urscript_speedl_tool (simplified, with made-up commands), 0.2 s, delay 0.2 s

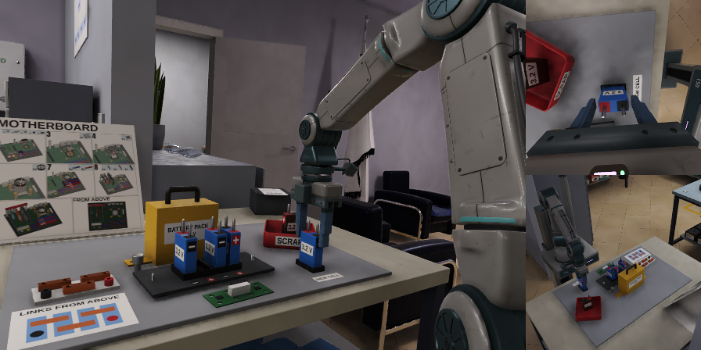R 118 212 741, 0 100 0, 54 0 -84, 64. Base. Camera 289, 1 12 99, 100 -6 0

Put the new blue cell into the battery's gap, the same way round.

speedl(in_tool([0.000, 0.000, 0.002, 0.00, 0.00, 0.00]), a=5)
rq_move(124)
set_base([0.000, 0.000, 0.00])
